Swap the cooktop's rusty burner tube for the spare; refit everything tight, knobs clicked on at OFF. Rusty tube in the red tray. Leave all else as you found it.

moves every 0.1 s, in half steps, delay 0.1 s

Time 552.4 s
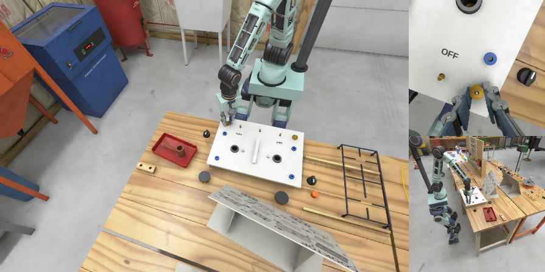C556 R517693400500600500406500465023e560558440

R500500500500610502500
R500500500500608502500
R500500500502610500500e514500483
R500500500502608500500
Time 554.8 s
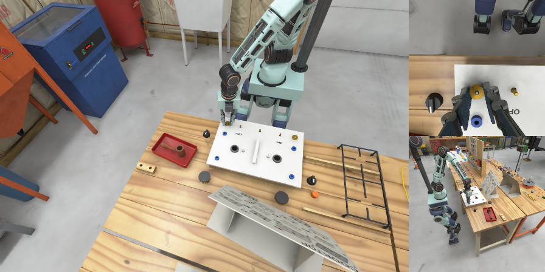C556 R517693400500600500600500499023e574561426

R500500500
R502500500500500500500
hold
hold
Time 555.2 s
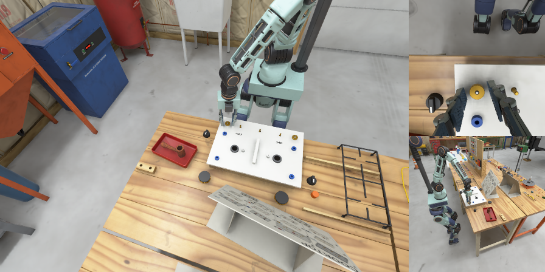C556 R517693400500600500600500499040e574561426

R500488500
R500466500
R495454490500482500532
R486454471500448500500
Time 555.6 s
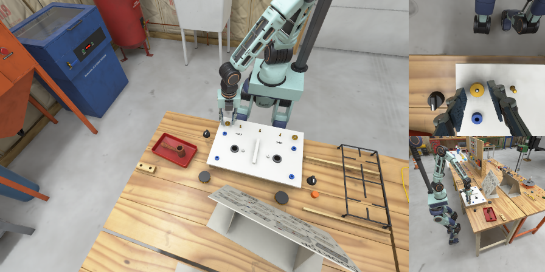C556 R517690400500600500600500499040e575560428

R477468446500422500500
R466486425500412500500
R462498410500410500500
R460502408500410500500
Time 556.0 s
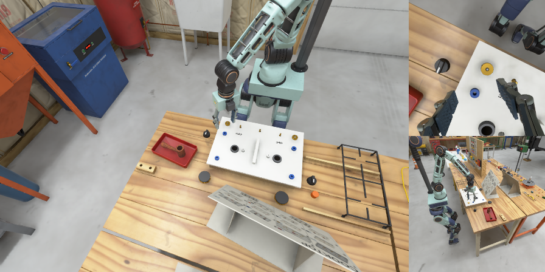C556 R512683389499600500587501549072e572561427

R460500408500410500500
R460500406498408500500
R460500406498408500500
R460500408498410500500
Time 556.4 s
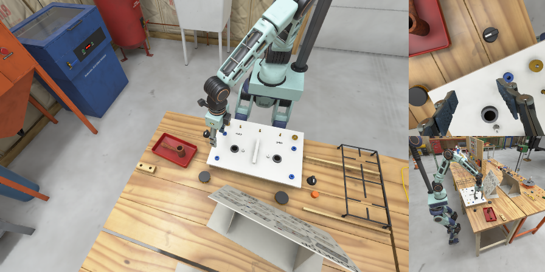C556 R503683369500600501536499593072e563569415

R460500406498410500500
R460502406498408500500
R461506412498408500500
R465514421498410500500
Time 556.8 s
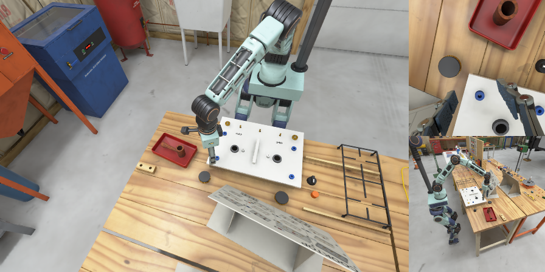C556 R494683348500600501467499595072e552580405

R473534437498410500500
R485558465498414500500
R493564483498426500500
R498550496498448500500
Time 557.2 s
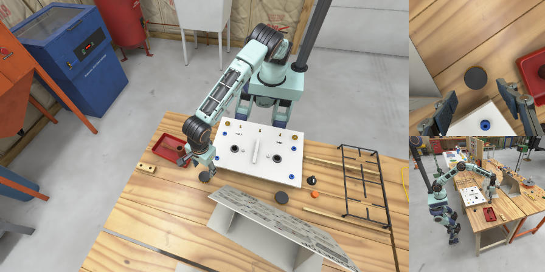C556 R488690335501600501415500553072e542592399

R500530500498470500500e498506496
R500512500
hold
hold
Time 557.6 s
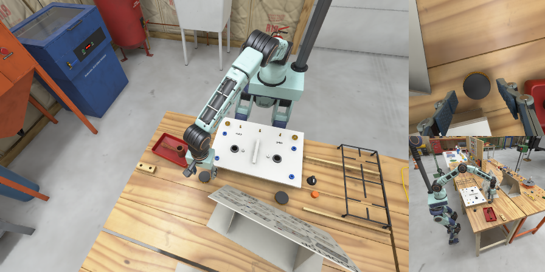C556 R488698334500600500404500529072e540595397

hold
R500516502
R500530502
R500538502
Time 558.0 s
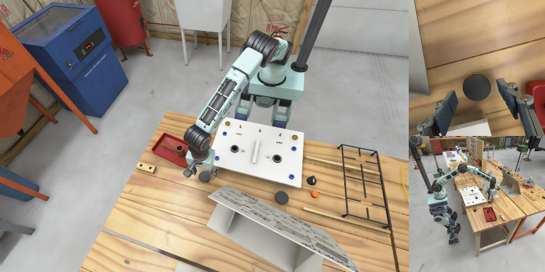C556 R488700335500600500404500529072e540595397

R500536500
R500530500
R500520500
hold
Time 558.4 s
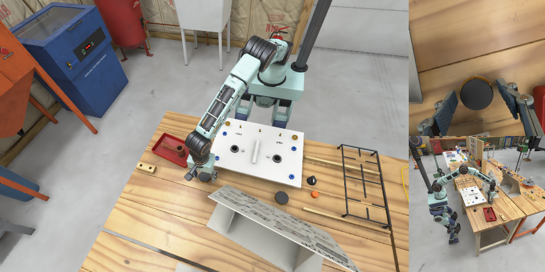C556 R488707335501600500404500529072e538599396

R500502500
R500500500500498502475
hold
hold
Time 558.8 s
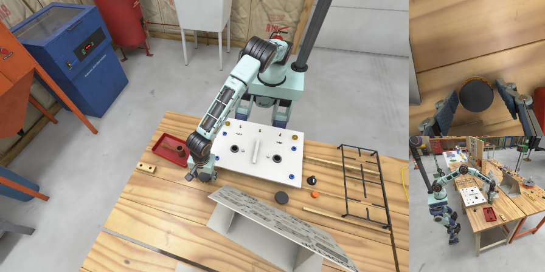C556 R488708335500600500404500528065e539599395

hold
hold
hold
R500500500500500500492
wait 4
R500488500
R500474500
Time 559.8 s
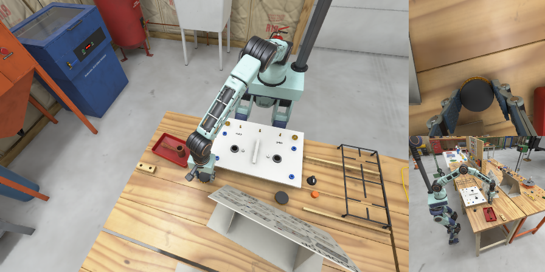C556 R488708335500600500404500528054e539599395

R500450500
R502430500500498500500
R504412502500486500500
R511408511500474498500
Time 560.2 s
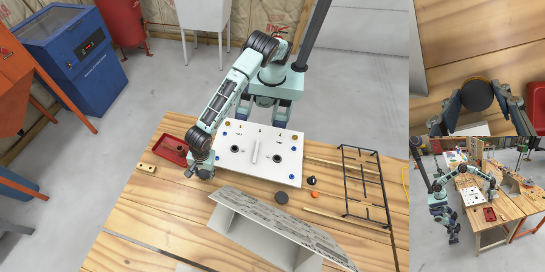C556 R488698335500600500404500528054e540594398

R533430531500468498500
R558458551500464498500
R575482563500466500500
R580494569502468500500
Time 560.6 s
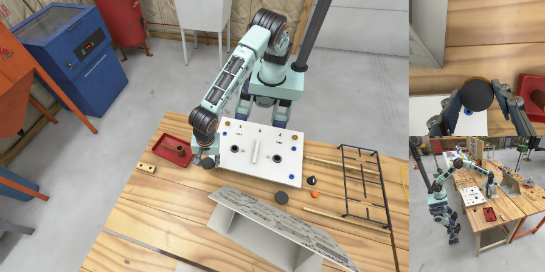C556 R495683341500600499400500505054e545581407

R584498572502468498500
R582500569502468498500
R575510565502468498500
R565520556502468498500
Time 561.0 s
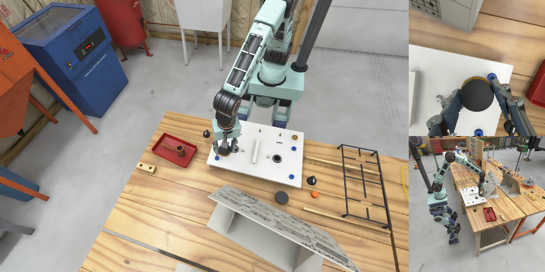C556 R513682356499600499402499480054e555567420

R541530536502476498500
R519532514502484498500
R504522502500492498500
hold
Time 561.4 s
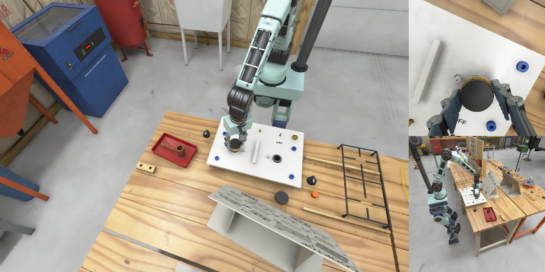C556 R523688364500600500408500462054e558564424

R500498502500500500500
R500498500
hold
R500504500
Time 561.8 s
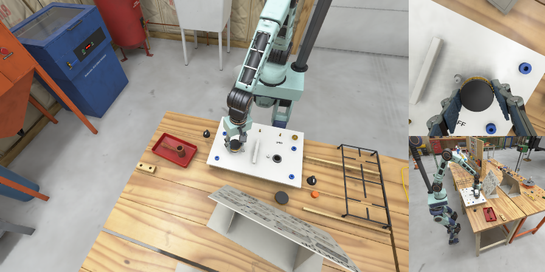C556 R523689364500600500408500461054e558564424

R500508498
R500510498
R500510500
R500508500
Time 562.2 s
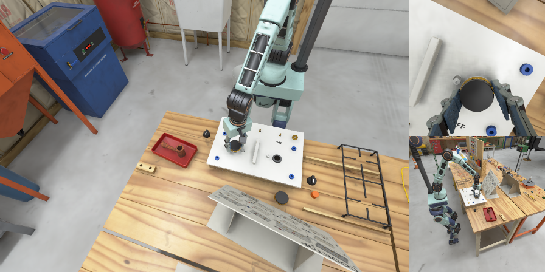C556 R523691364500600500408500461054e557565423

R500508500
R500510500
R500510500
hold
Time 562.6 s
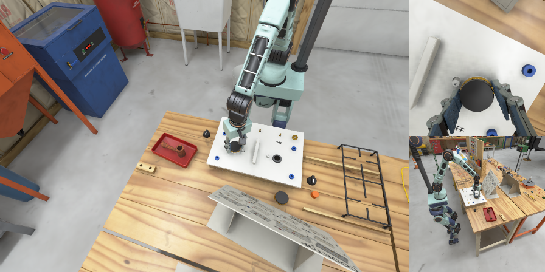C556 R523693364500600500408500461054e557566422

R500500500
hold
hold
hold
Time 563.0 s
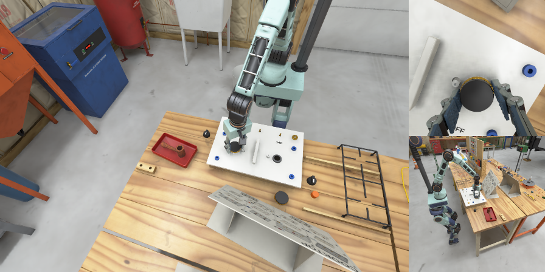C556 R523693364500600500408500461054e557566422

hold
hold
R500500500500500500518
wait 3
R500494500
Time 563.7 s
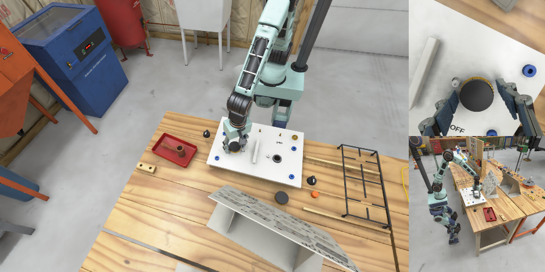C556 R523693364500600500408500461072e557566422

R500478500
R500464500
R500458500
R507460493500502500500
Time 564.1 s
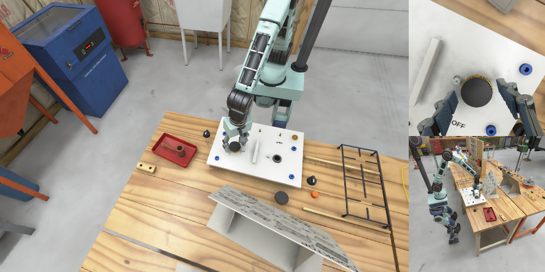C556 R523689364500600500408500461072e558564424

R522460474500512500500
R540466451500520500500
R558482431500524500500
R567496421500524500500
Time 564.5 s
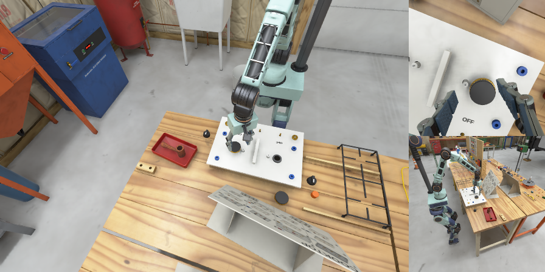C556 R528680358500600499405500469072e561563425

R572500416500524500500
R572500416500524500500
R570502416500522500500
R572502416500522500500
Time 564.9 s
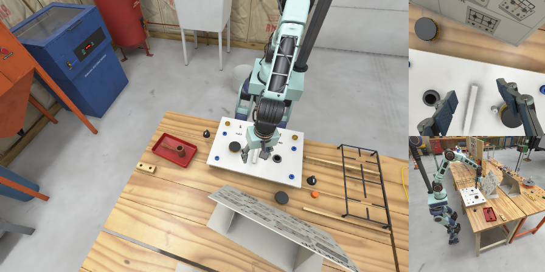C556 R543679340500600500401500487072e566568415

R572500416498524500500
R572502416498524500500
R569510418498526500500
R561528427498526500500
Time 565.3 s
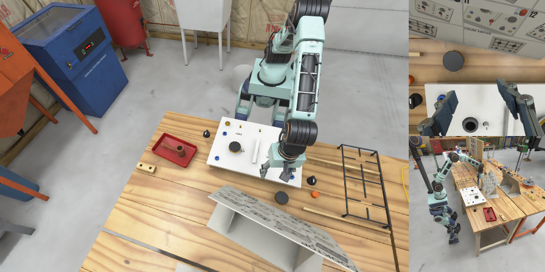C556 R559679322500600501400500505072e572577402

R540560451498526500500
R520582476498524500500
R505572492498518500500
R500548500498510500500
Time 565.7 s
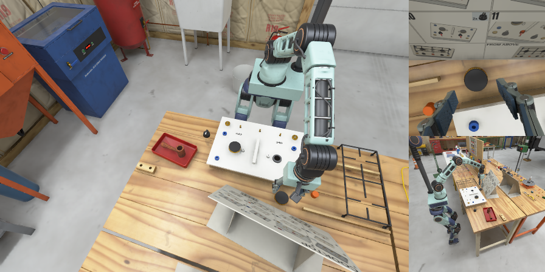C556 R568691311500600501403500525072e577589391

R498520502498504500500
hold
hold
hold
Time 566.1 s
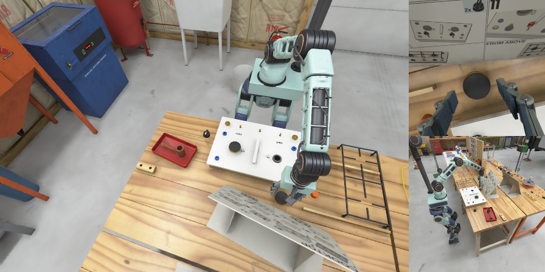C556 R568697311500600500404500529072e577591390

R502516500
R502530500
R500538500
R500536500
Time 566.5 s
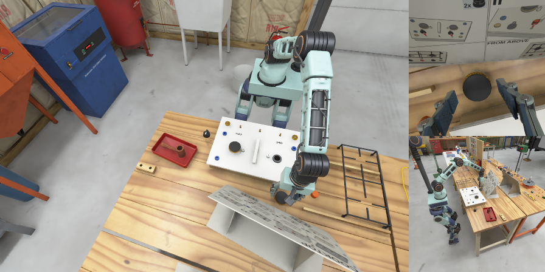C556 R569702311500600500404500529072e577593388

R500530500
R500520500
hold
R500502500
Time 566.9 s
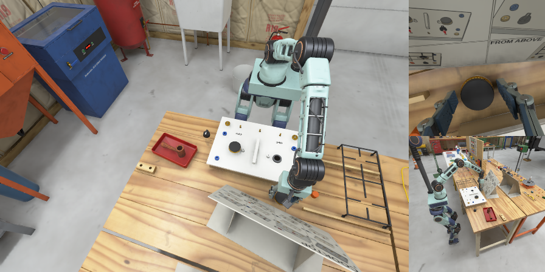C556 R569707310500600500404500529072e577595387

R500500500500500500475
hold
hold
hold
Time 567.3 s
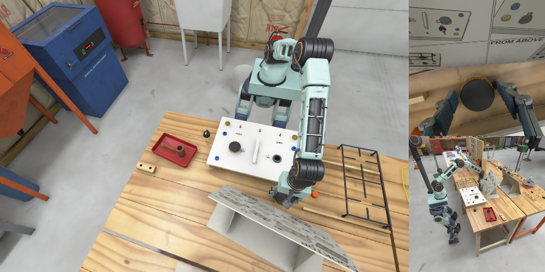C556 R569707310500600500404500529066e577595387

hold
hold
R500500500500500500492
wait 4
R500488500
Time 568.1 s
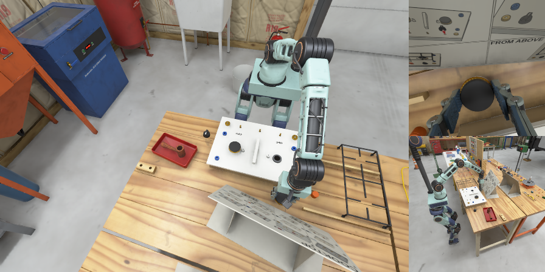C556 R569707310500600500404500529054e577595387

R500474500
R500450500
R500430500500498500500
R500416504500486500500
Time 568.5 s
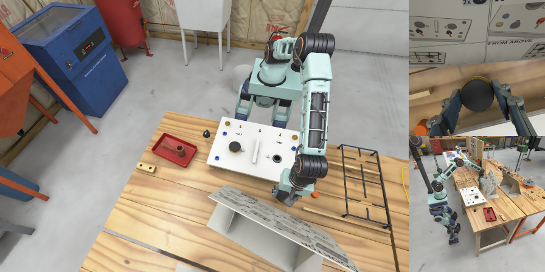C556 R569700310500600500404500529054e577592389

R501414512500472500500
R501430536500466500500
R501456562502466500500
R501478584502466500500
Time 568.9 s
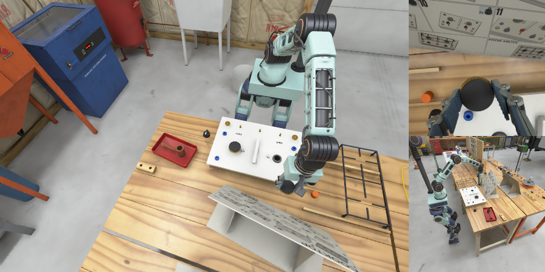C556 R569684316500600499400500509054e576582396

R500492596502466498500
R501500602502466498500
R499502600502466500500
R500510588502468500500
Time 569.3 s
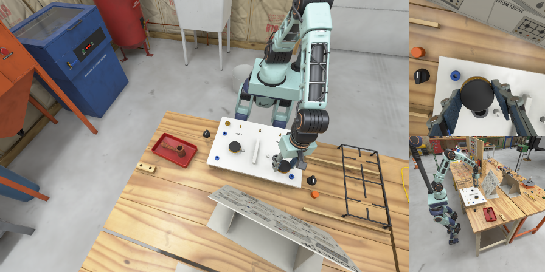C556 R569682337500600499402500482054e575569412

R502520572502470500500
R500528542502476500500
R500530518502484500500
R500518504502492498500
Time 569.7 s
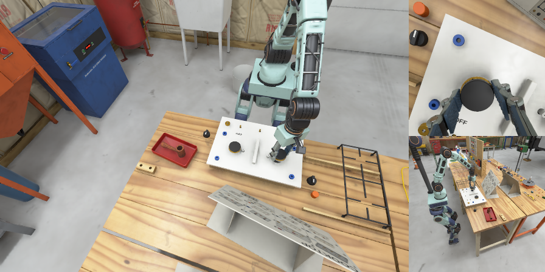C556 R569687350500600499407499463054e574563421

hold
R500498500500500500500
R500500500
hold
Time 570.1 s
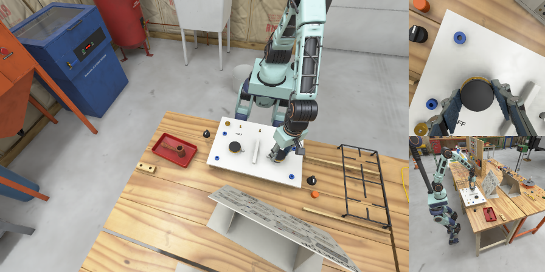C556 R569689350500600500408500461054e573564419

R500504500
R500508500
R500510500
R500510500
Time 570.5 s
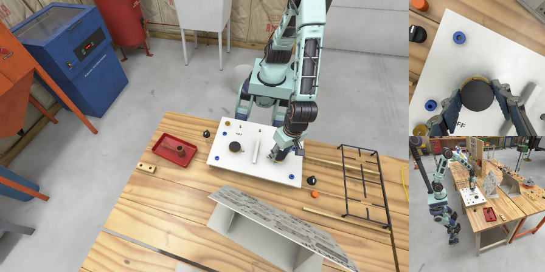C556 R569690350500600500408500461054e573564419

R500510500
R500510500
R500508500
R500508500
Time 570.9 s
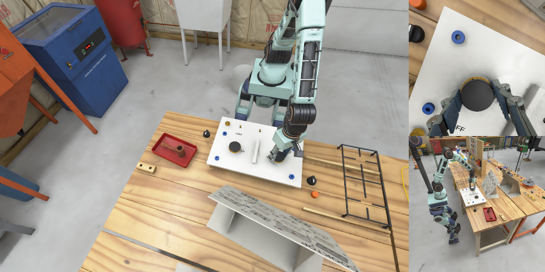C556 R569692350500600500408500461054e573565417

hold
R500500500
hold
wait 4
R500500500500500500518
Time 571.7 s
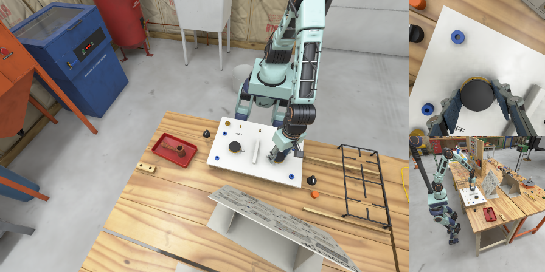C556 R569693350500600500408500461054e573566417

hold
hold
hold
R500496500
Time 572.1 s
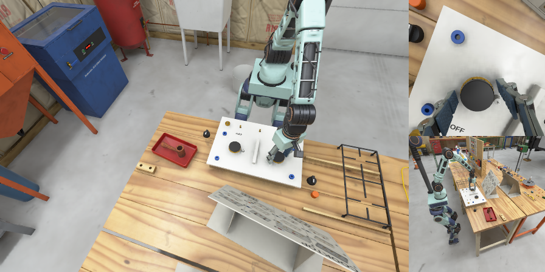C556 R569693350500600500408500461072e573566417

R500482500
R502466500
R502458500
R504458498500502500460
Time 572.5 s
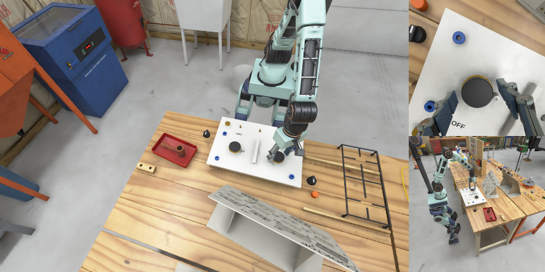C556 R569689350500600500408500461072e573564419

R517460489500512500460
R538464477500524500460
R566478462500532500464
R585492451500534500500
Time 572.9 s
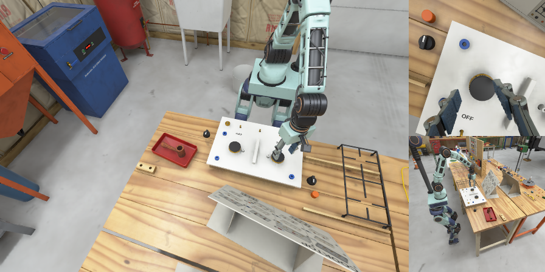C556 R573680348500600500405500469054e575562422

R591502448502534500500
R589502449500534500500
R587508451498536500500
R578518457498536500500
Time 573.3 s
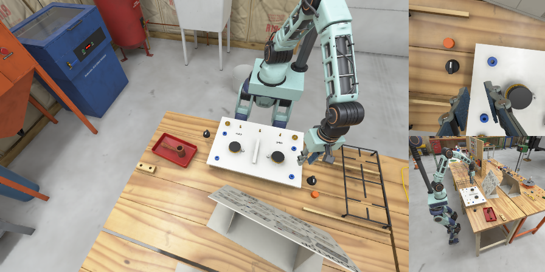C556 R593679337500600501400500495030e583568414

R555544471500534500500
R530564482498532500500
R511562493498526500500
R500544498498516500500
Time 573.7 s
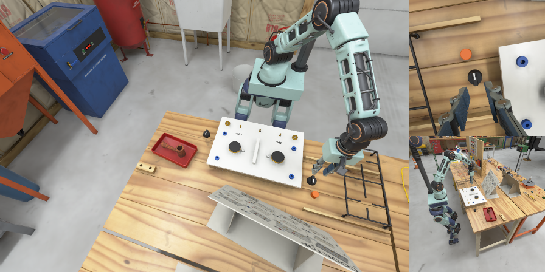C556 R605688330500600501402499522030e591575405

R498522500
hold
hold
R500500500
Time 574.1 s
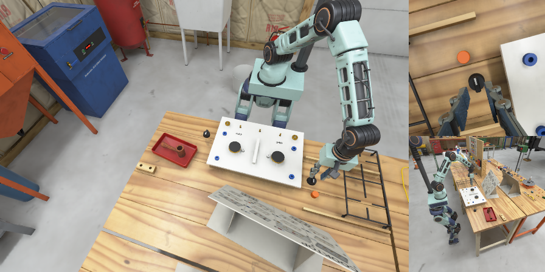C556 R606694330500600500404500529030e592577403

R500504500
R502516502
R502528502
R502538500
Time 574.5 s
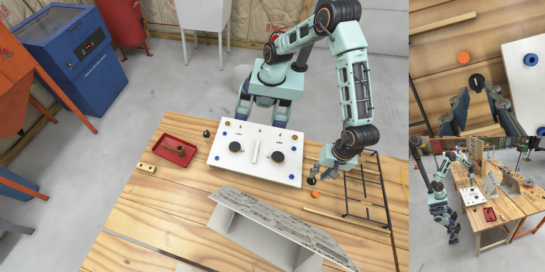C556 R606695330500600500404500529030e592578403

R500538500
R500528500
R500518500
R500508500
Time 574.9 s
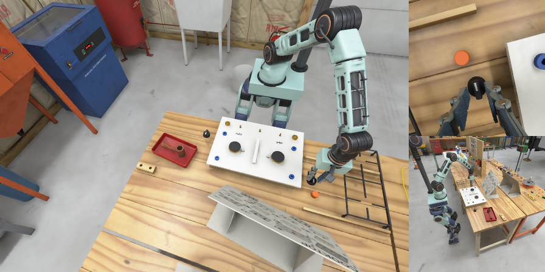C556 R606703330500600500404500529030e593581400

R500502500500502500500
R500500500
R500500500500500500480
hold
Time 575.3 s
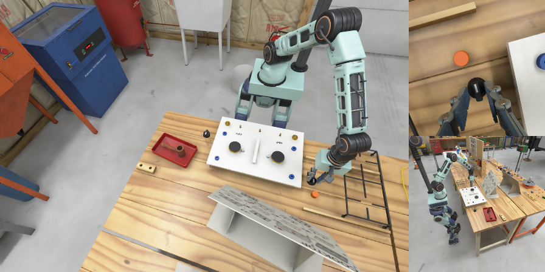C556 R606704330500600500404500530030e593581399

hold
hold
hold
hold
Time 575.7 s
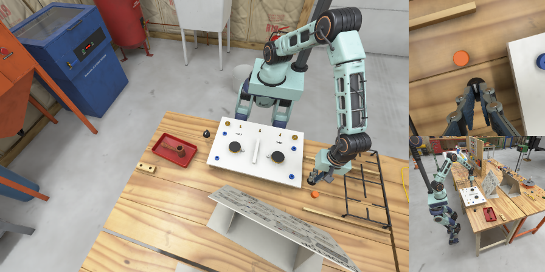C556 R606704330500600500404500529012e593581399

R500500500500500500497
hold
hold
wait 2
R500488500
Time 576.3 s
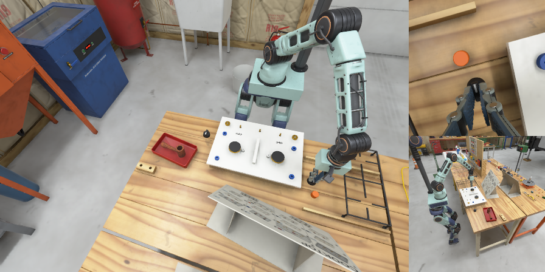C556 R606704330500600500404500529011e593581399

R500474500
R500452500
R500432500
R498414504
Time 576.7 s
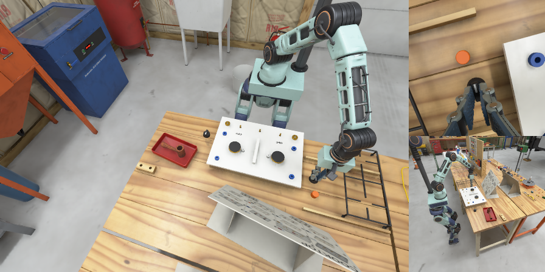C556 R606696330500600500404500529011e593579401

R493410515
R478432542
R462460571
R452482586
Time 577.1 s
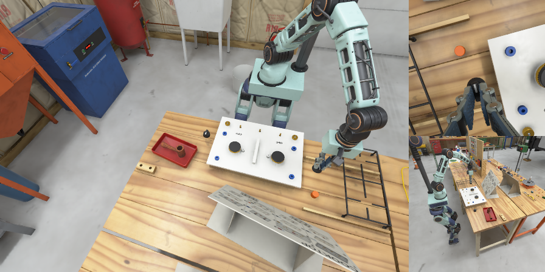C556 R603680336500600500404500529011e590570411

R450496592
R452500590
R452500590
R450500592
